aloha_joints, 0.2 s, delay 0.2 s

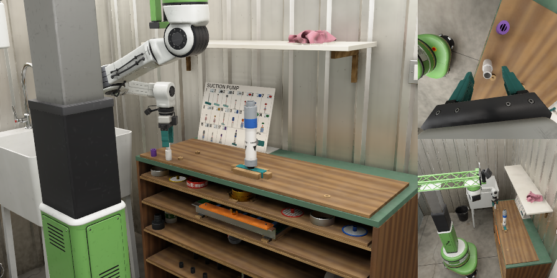R joints -107 68 103 86 -69 -77 74, 580 397 94, 0 0 -100, 84 54 0, 63. Torso joints 550. Base. Camera -676 -1023 607, 70 66 -26, 68 -74 -3
[-1.862, 1.191, 1.789, 1.495, -1.201, -1.341, 1.286, 0.67, 0.550, 0.000, 0.000, 0.000]

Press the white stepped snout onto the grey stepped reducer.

[-1.845, 1.119, 1.820, 1.400, -1.150, -1.273, 1.328, 0.45, 0.550, 0.000, 0.000, 0.000]
